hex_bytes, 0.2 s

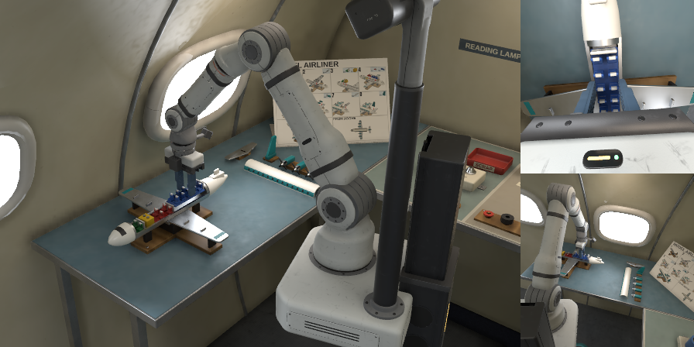R -213 970 1639, 0 100 0, 77 0 -64, 35. Base. Camera 1080, 0 49 87, 100 0 0

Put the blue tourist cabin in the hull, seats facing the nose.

81B805833800800800C3F800800800
